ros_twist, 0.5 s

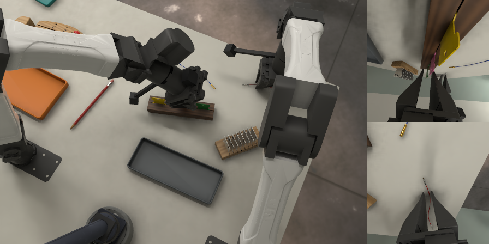R 494 -155 12, -1 1 -100, 93 36 -1, 16. L 351 -32 46, 21 -63 -74, 95 31 1, 20. Camera 22 -205 815, 33 21 -92, 45 -89 -4

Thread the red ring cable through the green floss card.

right_twist: {linear: {x: 0.006, y: 0.002, z: 0.000}, angular: {x: 0.01, y: -0.02, z: -0.01}}
right_gripper: {position: 0.000}
left_twist: {linear: {x: 0.006, y: -0.006, z: 0.006}, angular: {x: -0.01, y: -0.01, z: 0.00}}
left_gripper: {position: 0.000}
